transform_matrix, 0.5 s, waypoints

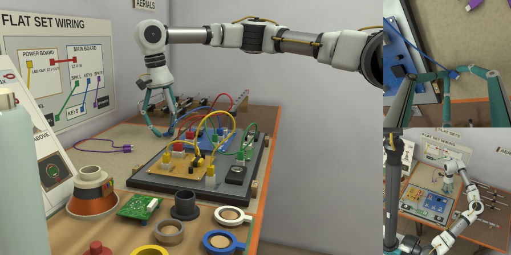R 677 -144 760, -15 -10 -98, 75 -66 -4, 18, tips 0 -7 200, 27 16 200, -6 3 200. Base. Camera 315 671 1042, 32 -90 -29, -94 -34 1
matrix: 0.644 0.751 -0.147 0.677 0.746 -0.659 -0.100 -0.144 -0.172 -0.045 -0.984 0.760; gripper: 0.018; thumb: 0.000 -0.007 0.200; index: 0.027 0.016 0.200; middle: -0.006 0.003 0.200
base: 0.000 0.000 0.000

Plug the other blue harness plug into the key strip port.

matrix: 0.643 0.752 -0.146 0.677 0.746 -0.658 -0.103 -0.144 -0.173 -0.043 -0.984 0.759; gripper: 0.000; index: 0.014 0.009 0.200; middle: -0.006 0.003 0.199
